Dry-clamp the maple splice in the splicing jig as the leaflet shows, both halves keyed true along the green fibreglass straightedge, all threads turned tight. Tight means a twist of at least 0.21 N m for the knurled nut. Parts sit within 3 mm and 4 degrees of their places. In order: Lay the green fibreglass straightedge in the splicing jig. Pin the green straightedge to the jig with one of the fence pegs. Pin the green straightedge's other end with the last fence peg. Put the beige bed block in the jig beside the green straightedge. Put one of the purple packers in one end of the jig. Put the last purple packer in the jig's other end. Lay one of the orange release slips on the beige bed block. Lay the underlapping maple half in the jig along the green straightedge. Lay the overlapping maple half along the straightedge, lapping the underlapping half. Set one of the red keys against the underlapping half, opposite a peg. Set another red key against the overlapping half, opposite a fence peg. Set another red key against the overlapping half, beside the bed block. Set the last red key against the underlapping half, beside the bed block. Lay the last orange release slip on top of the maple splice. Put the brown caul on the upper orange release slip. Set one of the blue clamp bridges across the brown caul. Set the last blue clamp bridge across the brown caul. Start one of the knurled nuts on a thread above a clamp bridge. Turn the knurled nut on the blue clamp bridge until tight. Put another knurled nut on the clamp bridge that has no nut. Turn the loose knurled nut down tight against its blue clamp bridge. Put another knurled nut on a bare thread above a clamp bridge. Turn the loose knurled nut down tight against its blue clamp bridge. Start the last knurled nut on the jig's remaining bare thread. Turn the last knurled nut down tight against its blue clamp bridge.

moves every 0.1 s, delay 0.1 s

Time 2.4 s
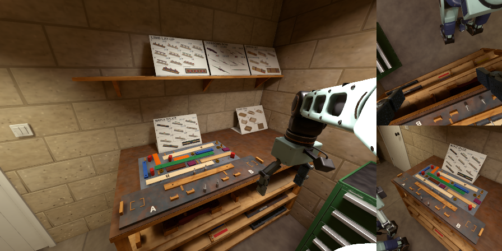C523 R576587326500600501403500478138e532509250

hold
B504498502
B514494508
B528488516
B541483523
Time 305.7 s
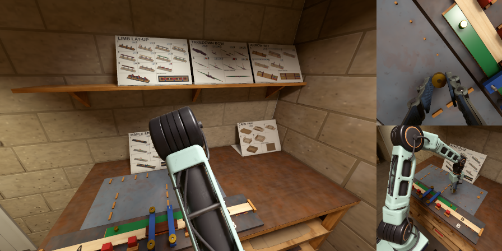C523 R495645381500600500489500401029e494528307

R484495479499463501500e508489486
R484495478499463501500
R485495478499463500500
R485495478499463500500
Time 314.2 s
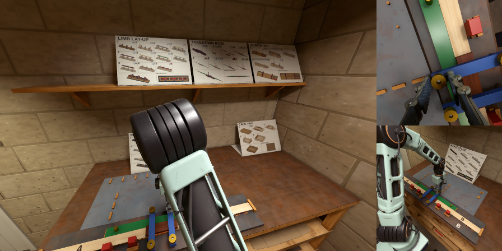C523 R476650357501600500527499404036e492521293

R500500500500448501500
R500500500500451501500
R500500499500470500500
R500500500500490500500
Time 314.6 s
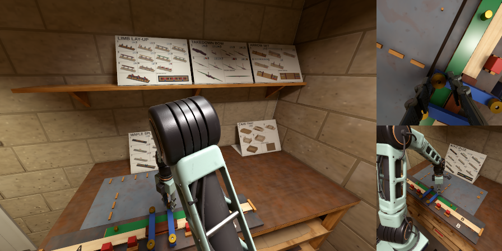C523 R476649357500600500584500446036e497520296

hold
hold
R500500500500508500480
R500500500500518500500e493501497
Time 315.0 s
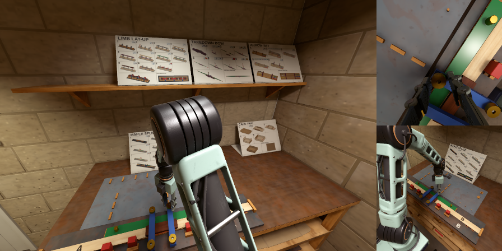C523 R476649357500600500585500448036e498520296

R500500500500532500500
R501500500500545499500
R501500500500551499500
R501500500500553499500
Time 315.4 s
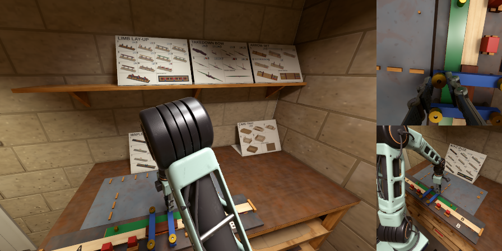C523 R476649357500600500546500411028e495521294

R501500499500552499500e484504493
R501500499500552499500
R501500499500552499500
R501500499500552499500
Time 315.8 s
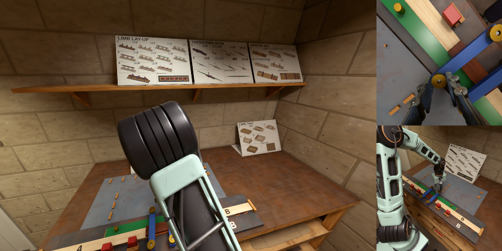C523 R476650357500600500469500405028e489522292

R501500499500553499500e483506491
R501500499500552499500
R500500499500553499500
R500500499500552499500e481508491
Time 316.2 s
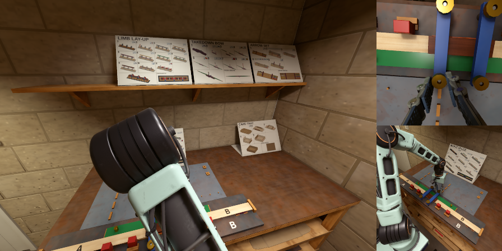C523 R476650357500600499410500456027e483524289

R500500499501551499500
R500500500501552499500
R500500500501552499500e479512491
R500500500501552499500
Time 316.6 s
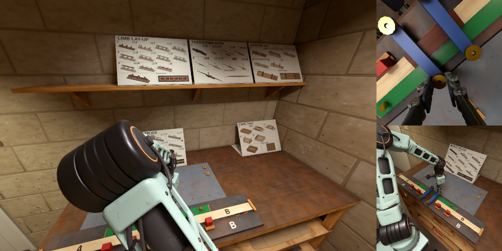C523 R476650357499600500406500533027e475528286

R500500500500552499500
R500500500500553499500e478516491
R500500500500552499500
R500500500500552499500
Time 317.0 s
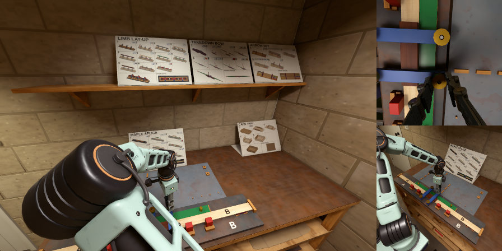C523 R476650357499600500457500590027e466534282

R500500500500551499500e479520491
R500499500500552499500
R500499500500552499500
R501499500500552499500
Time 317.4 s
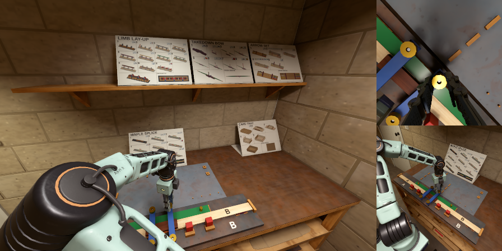C523 R476650357499600500534500594027e458542279

R500499500500552499500e483521495
R500499500500552499500
R500499500500551499500
R500499500500548499500e488520497
